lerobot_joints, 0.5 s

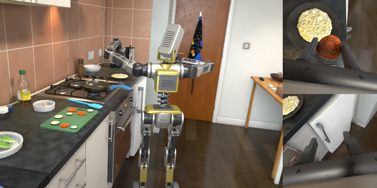R joints 94 49 -88 115 -123 49 47, 541 -89 151, 70 44 -56, 53 -85 0, 60. L joints 122 57 -106 72 -70 69 -11, 592 356 234, 54 -25 -80, -42 -91 0, 54. Torso joints 482. Base. Camera -1910 341 618, 95 -8 -29, -6 -100 6
{"right_j1.pos": 94.4, "right_j2.pos": 49.3, "right_j3.pos": -87.8, "right_j4.pos": 115.1, "right_j5.pos": -122.7, "right_j6.pos": 49.3, "right_j7.pos": 47.4, "right_grip.pos": 55, "left_j1.pos": 122.0, "left_j2.pos": 56.6, "left_j3.pos": -106.5, "left_j4.pos": 71.8, "left_j5.pos": -70.0, "left_j6.pos": 69.1, "left_j7.pos": -10.6, "left_grip.pos": 50, "t1.pos": 482.1, "forward.pos": 0.0, "left.pos": 0.0, "turn_left.pos": 0.0}

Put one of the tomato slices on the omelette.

{"right_j1.pos": 94.5, "right_j2.pos": 49.1, "right_j3.pos": -87.7, "right_j4.pos": 115.3, "right_j5.pos": -122.9, "right_j6.pos": 49.6, "right_j7.pos": 47.8, "right_grip.pos": 55, "left_j1.pos": 122.3, "left_j2.pos": 57.2, "left_j3.pos": -106.4, "left_j4.pos": 72.4, "left_j5.pos": -70.2, "left_j6.pos": 69.2, "left_j7.pos": -10.5, "left_grip.pos": 49, "t1.pos": 482.1, "forward.pos": 38.0, "left.pos": -2.2, "turn_left.pos": -6.0}
